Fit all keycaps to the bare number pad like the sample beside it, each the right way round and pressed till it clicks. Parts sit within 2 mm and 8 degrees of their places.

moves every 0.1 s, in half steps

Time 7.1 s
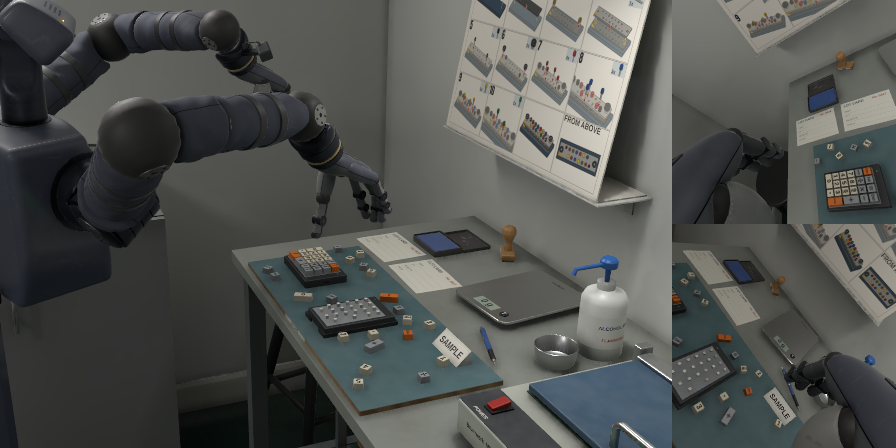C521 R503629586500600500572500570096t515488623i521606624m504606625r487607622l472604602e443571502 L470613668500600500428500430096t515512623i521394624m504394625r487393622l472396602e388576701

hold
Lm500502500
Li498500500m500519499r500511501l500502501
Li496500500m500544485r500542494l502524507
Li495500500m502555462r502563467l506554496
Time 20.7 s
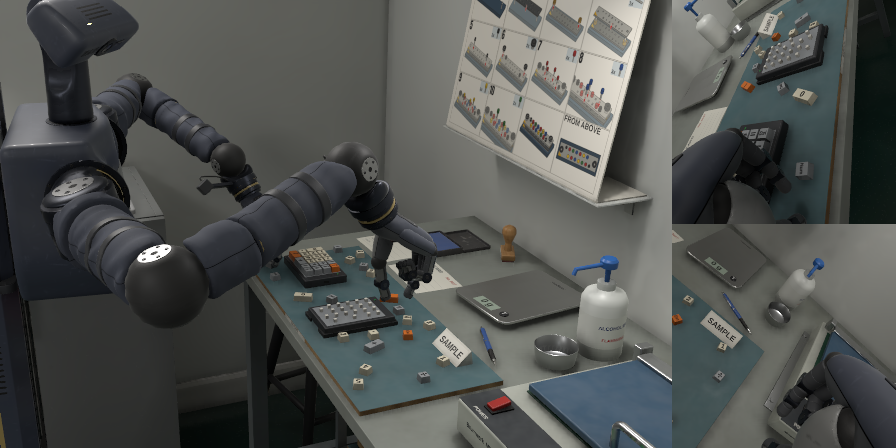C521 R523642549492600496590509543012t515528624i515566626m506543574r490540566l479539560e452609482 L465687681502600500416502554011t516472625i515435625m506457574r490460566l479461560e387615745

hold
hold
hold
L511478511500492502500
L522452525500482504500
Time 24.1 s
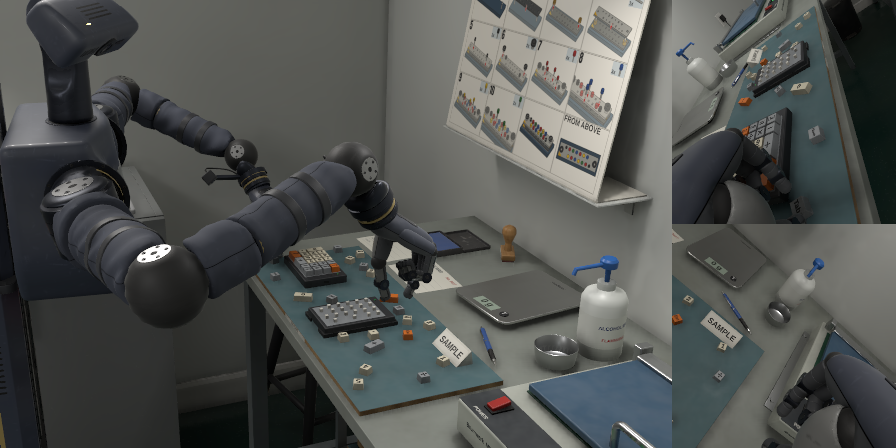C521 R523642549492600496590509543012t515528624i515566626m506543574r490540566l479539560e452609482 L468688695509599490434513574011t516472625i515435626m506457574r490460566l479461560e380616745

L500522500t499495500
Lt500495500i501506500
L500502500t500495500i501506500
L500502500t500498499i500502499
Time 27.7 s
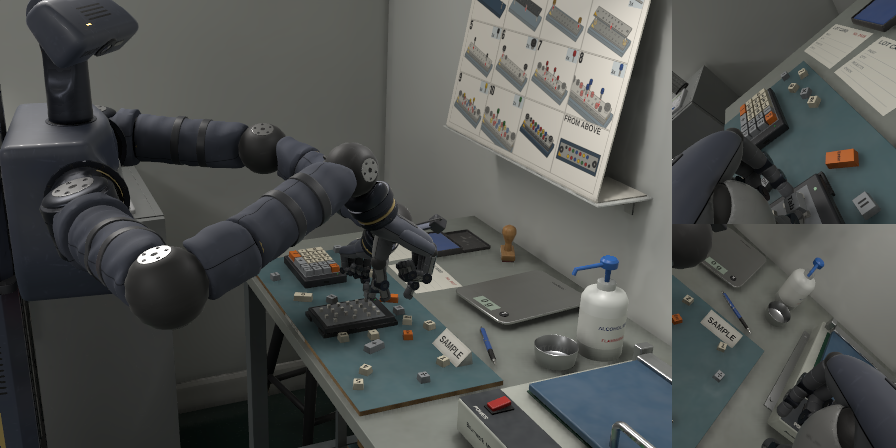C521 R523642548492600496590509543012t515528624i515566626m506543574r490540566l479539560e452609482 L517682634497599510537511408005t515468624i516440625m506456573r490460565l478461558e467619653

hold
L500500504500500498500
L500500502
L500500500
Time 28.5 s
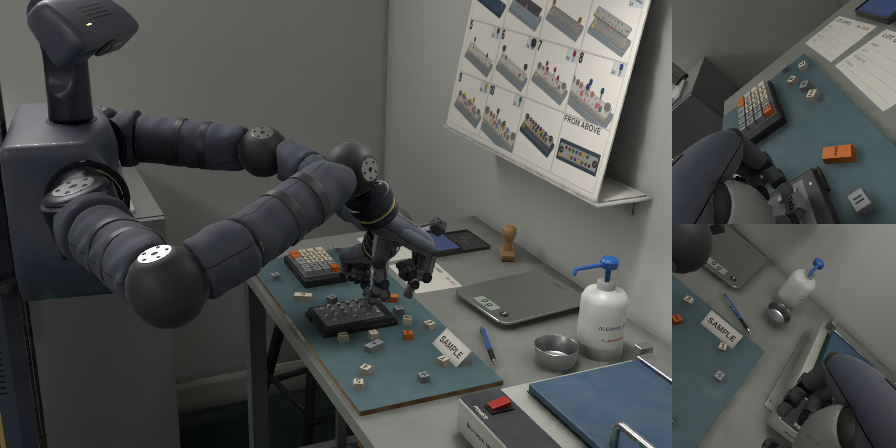C521 R523642549492600496590509543012t515528624i515566626m506543574r490540566l479539560e452609482 L516684633498600509539509409005t515469625i515440626m506456573r490460565l478461558e467620652

Lt500502500i500498500
Lt500504500i500496500
Lt500505500i499495500
Lt500505500i499495500m500500501r500500501l500500501
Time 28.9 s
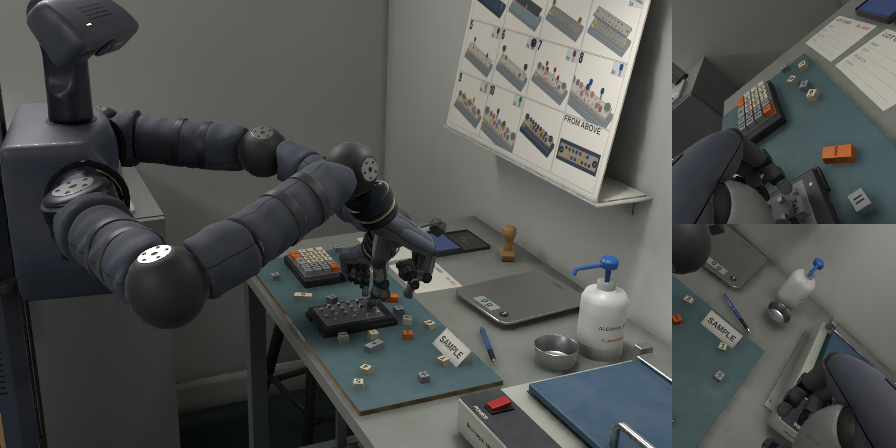C521 R523642549492600496590509543012t515528624i515566626m506543574r490540566l479539560e452609482 L516684634498600509539509409011t515472624i515435625m506456573r490460565l478461558e467620653

Lt500504500
Lt500503500i500498500
L500498502l501500501
L500488504500506502500t500499500
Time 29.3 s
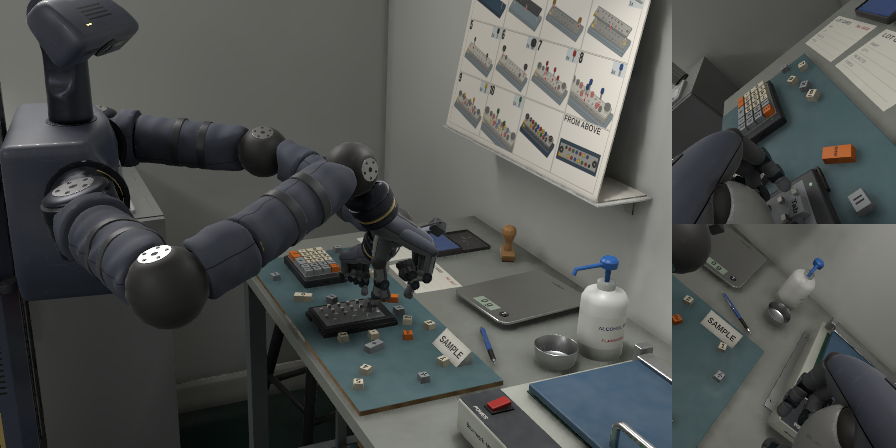C521 R523642549492600496590509543012t515528624i515566626m506543574r490540566l479539560e452609482 L516684634498600509539509408015t515475624i515433625m506456574r490460566l479461559e467620653

L499480510502516504500
L495484518504526504500
Re500498500 L493492524506528506500e503492542
L495500520504520504500e502502530
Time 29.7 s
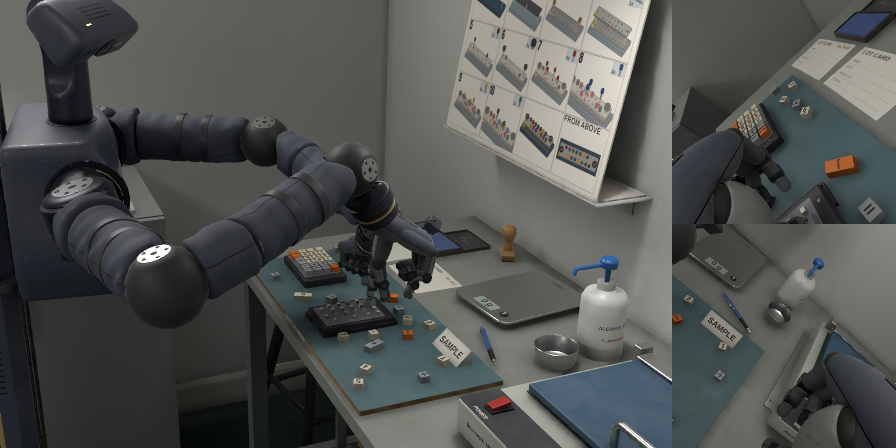C521 R523642549492600496590509543012t515528624i515566626m506543574r490540566l479539560e452609482 L516681638497599513522514403014t515474624i515433625m506456574r490460566l479461559e467617659

L499506510e501510514
L500504504500502500500
L500504500
L498508498
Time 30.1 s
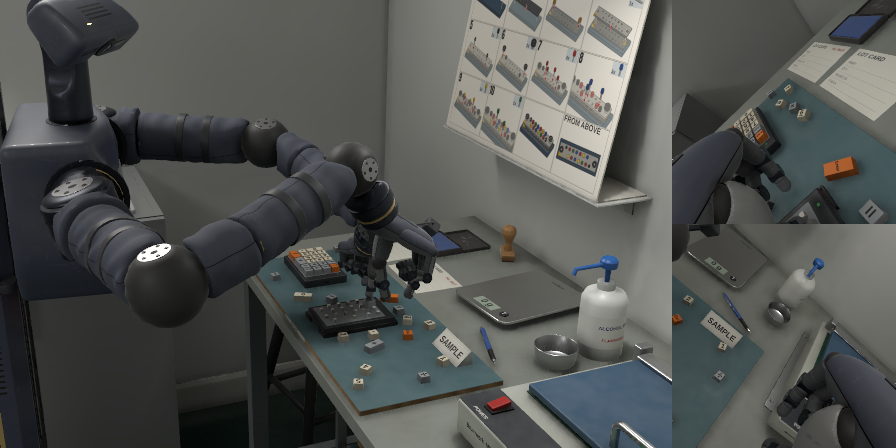C521 R523642549492600496590509543012t515528624i515566626m506543574r490540566l479539560e452608482 L516682639497599513520514403014t515474624i515433625m506456574r490460566l479461559e467618661

L498518498
L498526498e498522498
L496534498e498530498
L496534502e500524496
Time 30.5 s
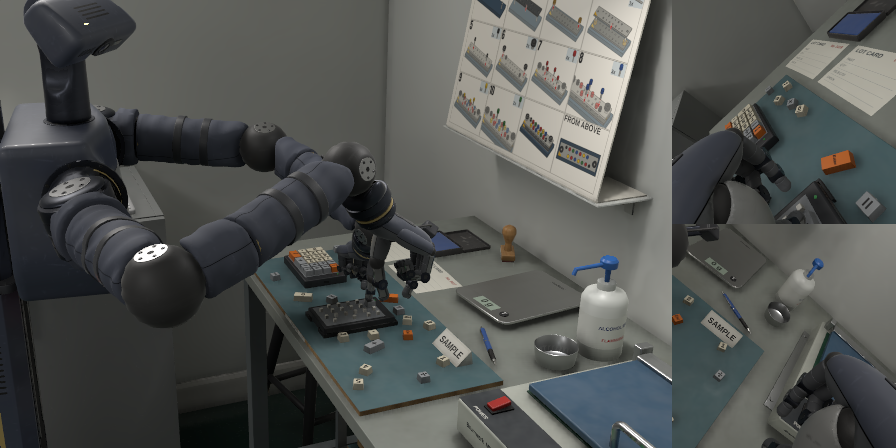C521 R522641548492600497590509543012t515528624i515566626m506543574r490540566l479539560e452608482 L515683637498599513520513403009t517469623i515433625m506456574r490460566l479461559e467620661

Lt498505502
Lt498507503
Lt497508503
L498528506t497509503
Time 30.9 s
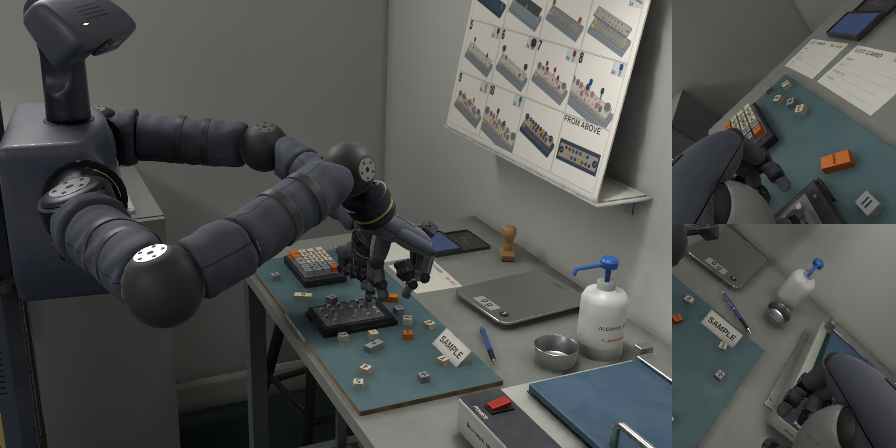C521 R522641548492600497590509543012t515528624i515566626m506543574r490540566l479539560e452608482 L515683637499599512520512403009t517469623i515433625m506456574r490460566l479461559e467620661

L498512506t497510503
L495496508t498507502i500501500e500486504
L479488511500506504500t498502500i500502499l500500499e500470528
L457484515498514502500i500501500l500499500e499472556
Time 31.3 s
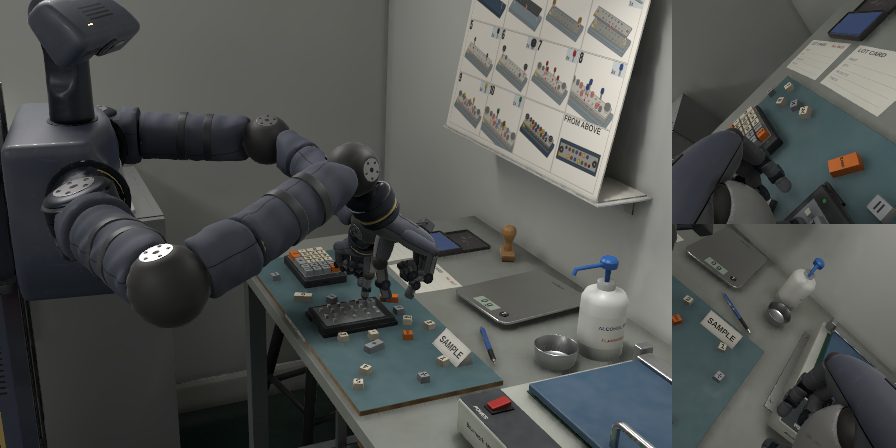C521 R523642549492600496590509543012t515528624i515566626m506543574r490540566l479539560e452609482 L512682639497599512517512402013t515473625i515435625m506456574r490460566l479461559e467617664

Re500502500 L431486524494520500500l500500501e493466585
L414498533490526499500t500499500l500500501e486452593
L406512538490528501500e479440585
L404524538490528503500e477462578
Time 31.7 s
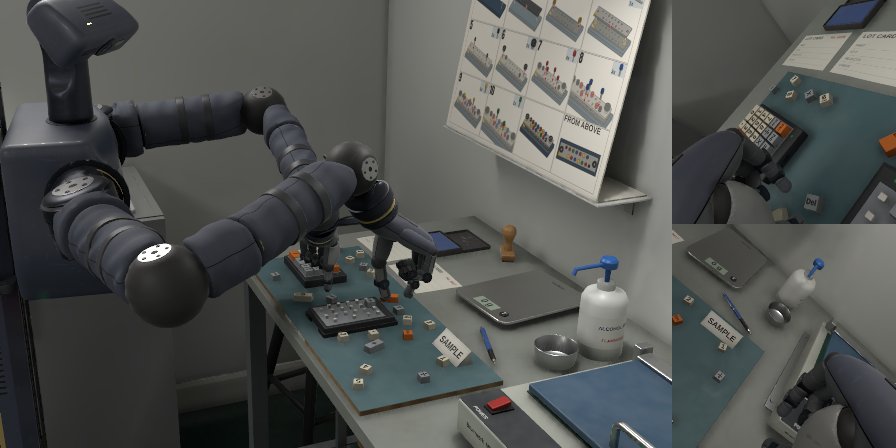C521 R523642549492600496590509543012t515528624i515566626m506543574r490540566l479539560e452609482 L494683646500600506498506400012t515472624i515434625m506456574r490460566l479461560e464608682

L422526529490522503500e480486561
L449524519494514502500
L475516510498508502500
L492508502
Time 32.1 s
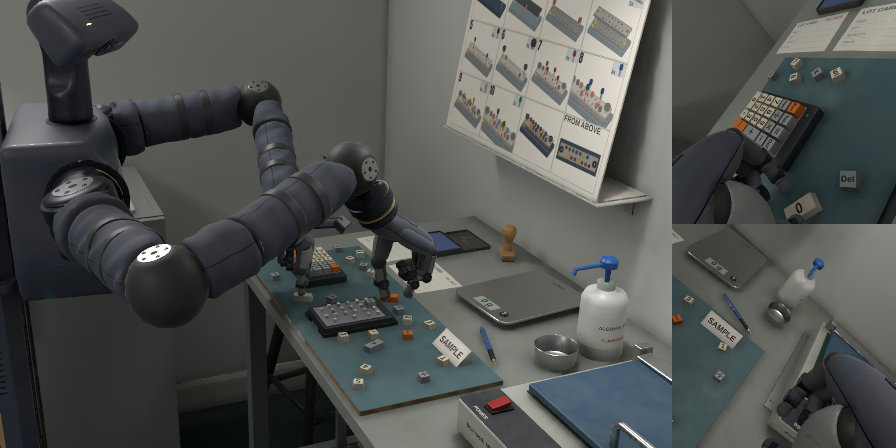C521 R523642549492600496590509543012t515528624i515566626m506543574r490540566l479539560e452609482 L485687649500600502488502401011t515472624i515434625m506456574r490460566l479461560e461607691

hold
hold
L500514500
L500526500t500496500i500504500
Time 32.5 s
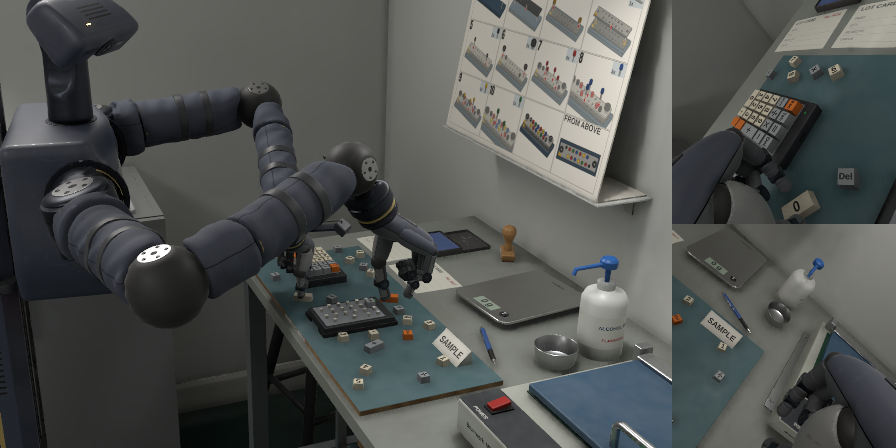C521 R523642549492600496590509543012t515528624i515566626m506543574r490540566l479539560e452609482 L485689649499600502488502401011t515472624i515434625m506456574r490460566l479461560e462607691

L500522500t500495500i500505500
L500508500t500495500i500505500
L500502500t500495500i500506500
Lt500499500i500502500
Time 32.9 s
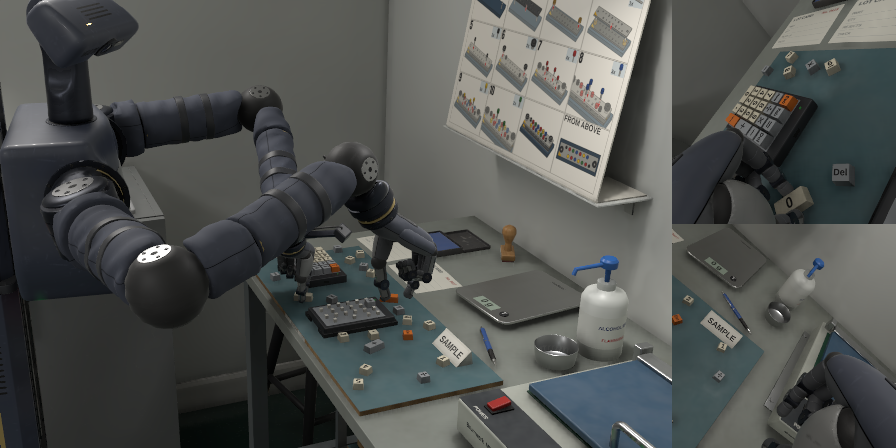C521 R523642549492600496590509543012t515528624i515566626m506543574r490540566l479539560e452609482 L485691649499600502488502401005t515467625i515439626m506456574r490460566l479461560e462609691

Li500502499l500500499
Lm500500499r500500499
Li500501499
Ll500500499
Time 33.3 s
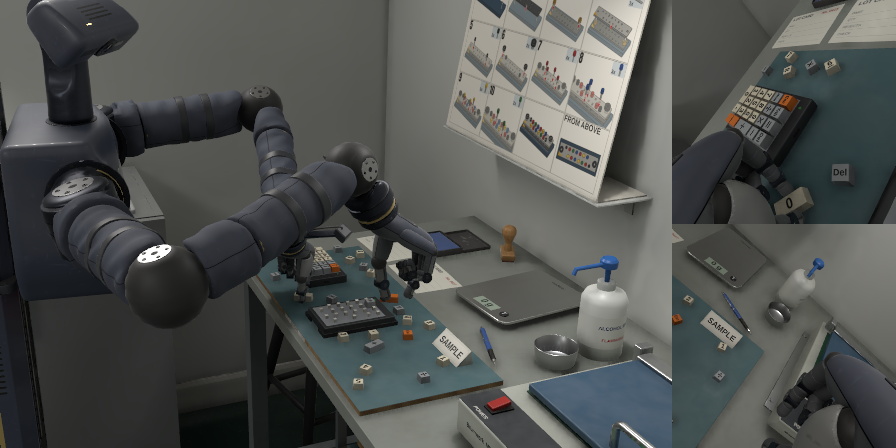C521 R523642549492600496590509543012t515528624i515566626m506543574r490540566l479539560e452609482 L485691649499600502488502401005t515468625i515439625m506456573r490460565l479461559e462609691

L500498498500502500500
L503482490500514500500m500500499
L509464479498530500500
L516452463498552500500
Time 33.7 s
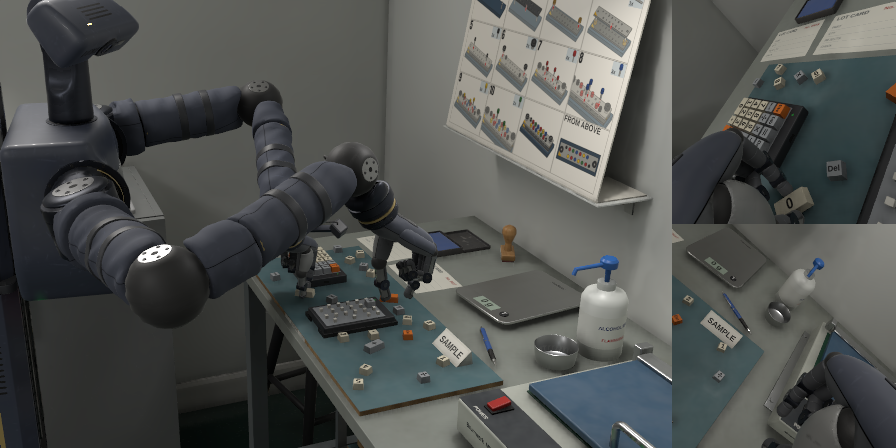C521 R523642549492600496590509543012t515528624i515566626m506543574r490540566l479539560e452609482 L486686646499600502472501404005t515468625i515439625m506456573r490460565l478461558e462607690

L521454451500570500500t501498499e497452488
L524468442500578500500e497460488
L524486442498580500500e496472496
L523498446498576500500
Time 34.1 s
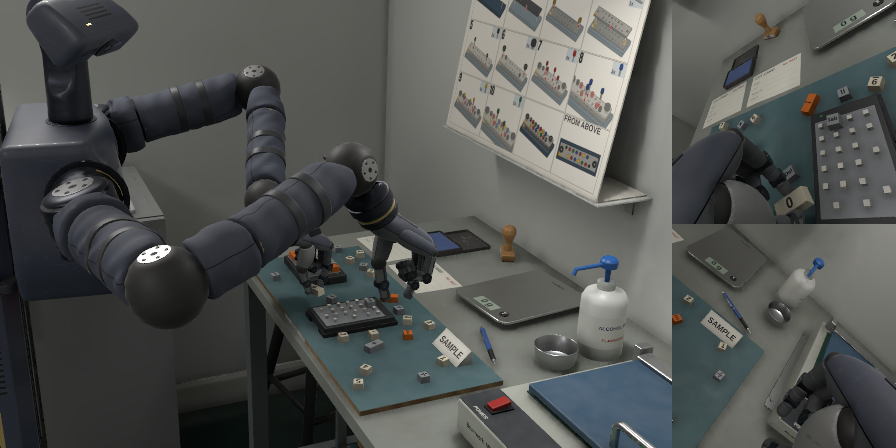C521 R523642549492600496590509543012t515528624i515566626m506543574r490540566l479539560e452609482 L491680634500600501425501434005t515468624i515439625m506456572r490460565l478461558e461599688

L521502455500568500500t500499500
L516508467500550500500
L509514479498530500500
L503512490498514500500
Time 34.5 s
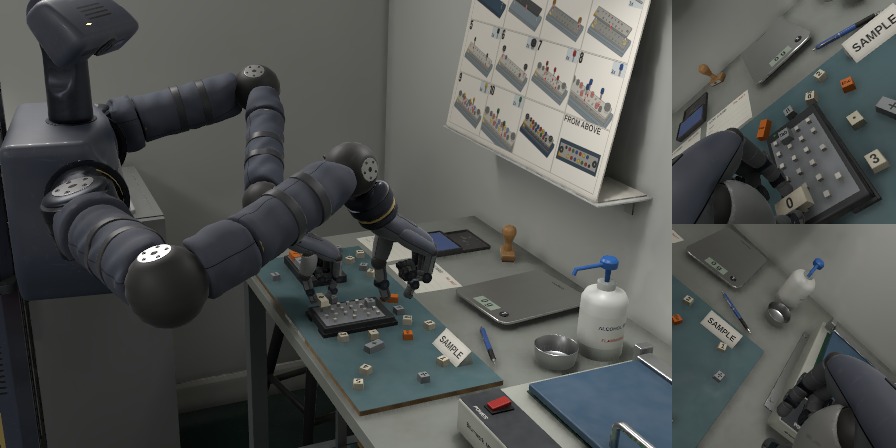C521 R523642549492600496590509543012t515528624i515566626m506543574r490540566l479539560e452609482 L494682627500600501408500462005t515468625i515439625m506456572r490460565l478461558e461599689

hold
hold
hold
L500508500500502502500
L500516500500506506500
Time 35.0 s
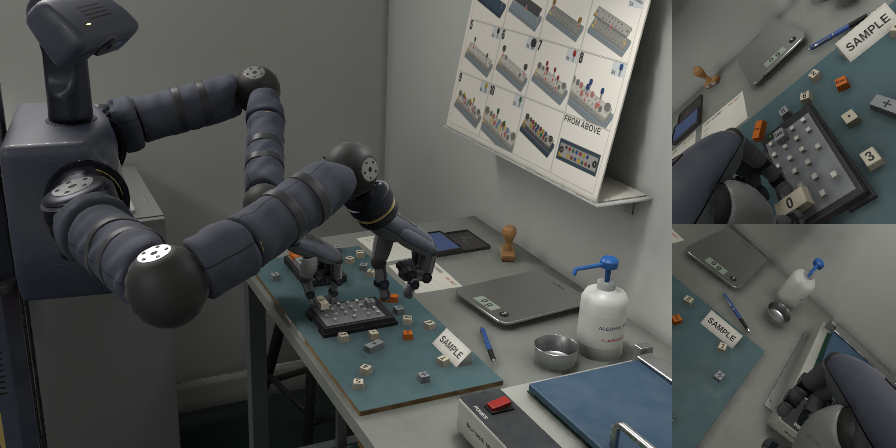C521 R523642549492600496590509543012t515528624i515566626m506543574r490540566l479539560e452609482 L494683627499600501407500464005t515468625i515439625m506456572r490460565l478461558e461599689

L500516502t500499500i500501500
L500508502t500501500i500499500e500498498
L500502500t500502500i500498500
Lt500504500i500496500
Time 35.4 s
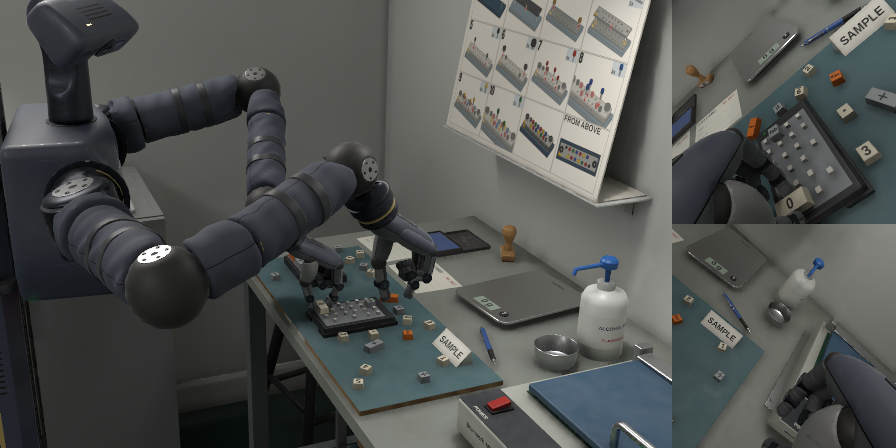C521 R523642549492600496590509543012t515528624i515566626m506543574r490540566l479539560e452609482 L494685627498600501406498465007t515470625i516438625m506456572r490460565l478461558e461600689

Lt500505500i499495500
Lm500500501r500500501l500500501
Lt500502500
Li500499500m500500501
L500498500
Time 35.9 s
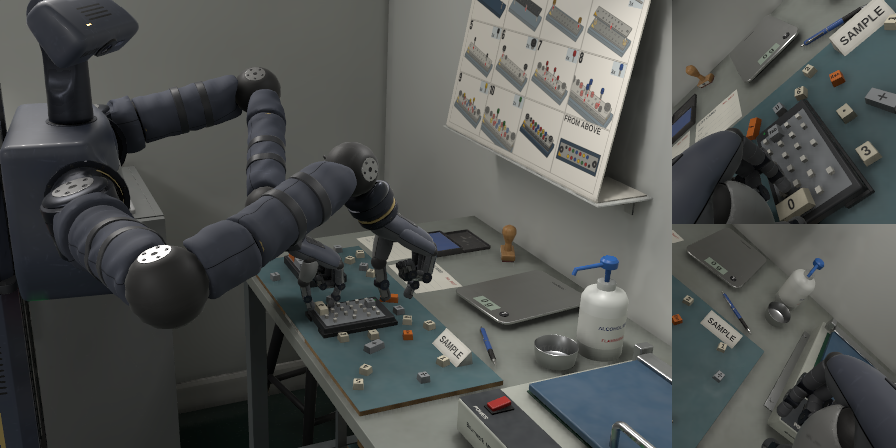C521 R523642549492600496590509543012t515528624i515566626m506543574r490540566l479539560e452609482 L494685627498600501406498465014t515474625i515434625m506456573r490460565l478461559e461600689

L502486502502500494500
L506474506503500488500m500500501
L515478509505500482500e500502500
L521490509507500478500e502518508
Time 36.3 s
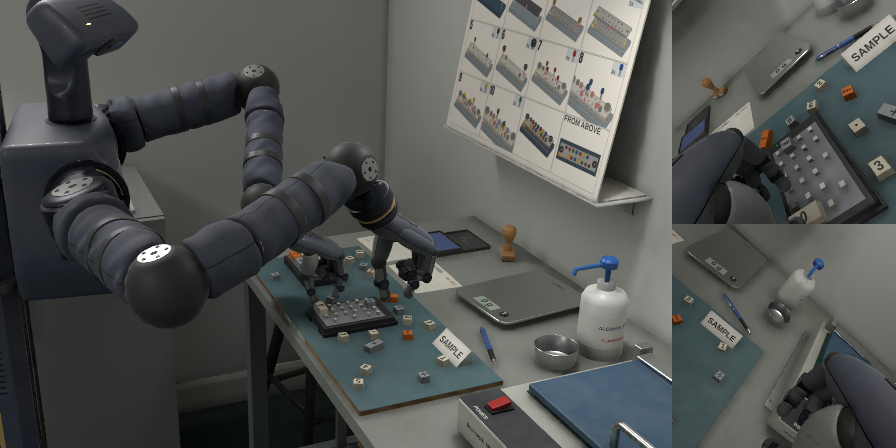C521 R523641549492600496590509543012t515528624i515566626m506543574r490540566l479539560e452609482 L497681628508600504407509465014t515474625i515433625m506456574r490460566l478461559e461599689

L516502507505500484500e504524502
L508508505
L502514504
L496522502e502530508
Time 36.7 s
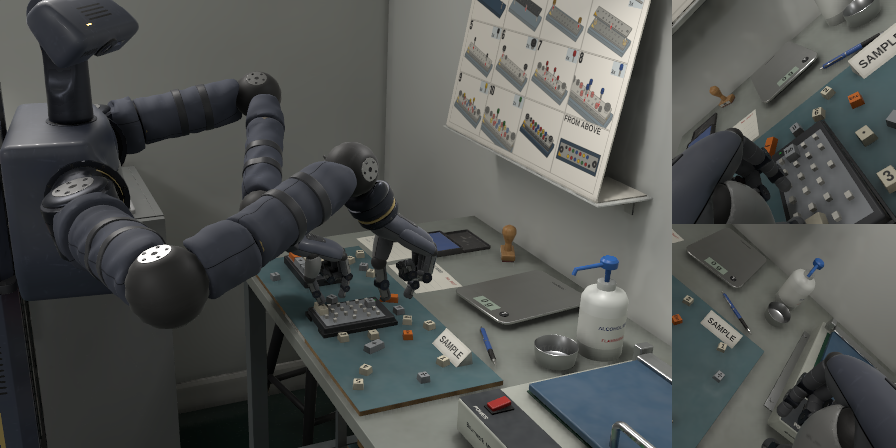C521 R523641549492600496590509543012t515528624i515566626m506543574r490540566l479539560e452609482 L499682629513599506407514465013t515473624i515433625m506456574r490460566l478461559e461602690

L494528502e503546510
L494538504
L496538506
R506504502500500500500 Lt500506502
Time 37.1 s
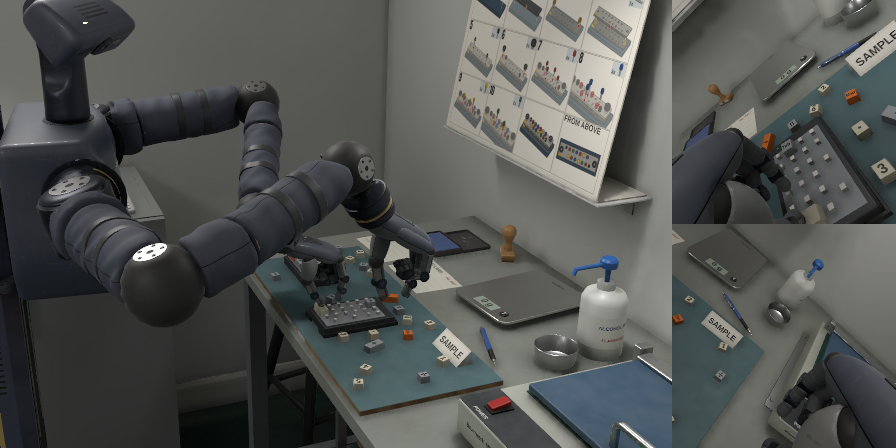C521 R522641548492600497590509543012t515528624i515566626m506543574r490540566l479539560e452609482 L497683629513599505407514465007t515467622i515433625m506456574r490460566l478461559e461607692

Lt500508502
Lt500510503
R506502502 L504530506t500511503
L502512506t500512504
